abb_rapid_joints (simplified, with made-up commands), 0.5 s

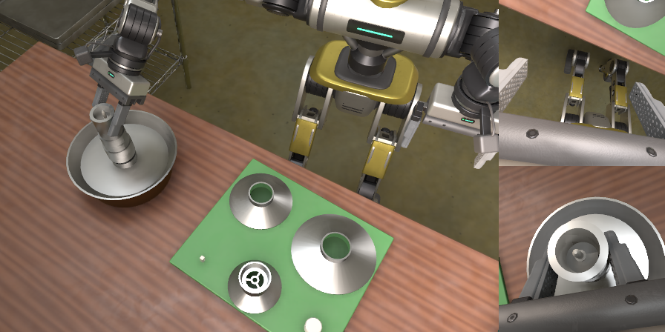R joints 136 81 -123 110 -109 75 51, 481 -450 1053, 58 -23 -78, -37 -93 0, 47. L joints 127 41 -94 101 -58 105 -118, 382 168 1139, 0 0 -100, 0 -100 0, 110. Torso joints 369. Base. Camera 893 12 1745, -51 -19 -84, -35 94 0
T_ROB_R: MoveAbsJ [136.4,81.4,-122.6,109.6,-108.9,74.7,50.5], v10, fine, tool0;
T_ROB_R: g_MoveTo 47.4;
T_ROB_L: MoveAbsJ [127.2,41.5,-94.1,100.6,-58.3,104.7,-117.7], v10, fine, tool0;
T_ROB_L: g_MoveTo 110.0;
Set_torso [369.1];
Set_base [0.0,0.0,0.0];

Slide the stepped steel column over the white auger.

T_ROB_R: MoveAbsJ [135.5,84.1,-123.0,113.2,-112.9,73.1,52.7], v30, fine, tool0;
T_ROB_R: g_MoveTo 38.7;
